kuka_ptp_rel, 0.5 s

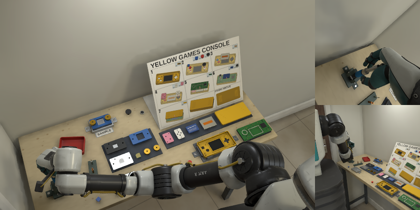R joints 32 18 82 -8 -86 41, 563 -428 940, 1 1 -100, 67 -74 0, 26, tips 15 26 124, 24 68 125, 7 67 125, -10 39 65, -22 39 59. Torso joints 381. Base. Camera 361 111 1993, -16 -57 -80, -97 22 4

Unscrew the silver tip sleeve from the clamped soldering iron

PTP_REL {A1 5.56, A2 -4.05, A3 -9.93, A4 -11.97, A5 -6.11, A6 18.60}
GRIP(26.8)
SET_ring({ring_x 0.0, ring_y 1.0, ring_z 0.4})
